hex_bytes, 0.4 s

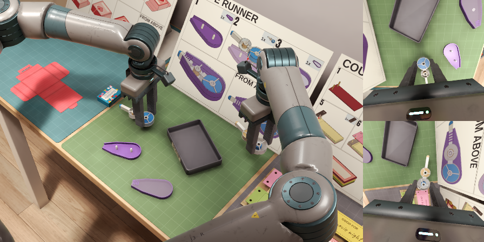R 209 913 719, 0 100 0, 84 0 54, 43. L -79 963 848, 0 100 0, -55 0 -83, 43. Base. Camera 999, 1 76 65, 100 -2 0

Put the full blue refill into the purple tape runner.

800800800800800800B1C8A6B097907FB80C528B1D800800800
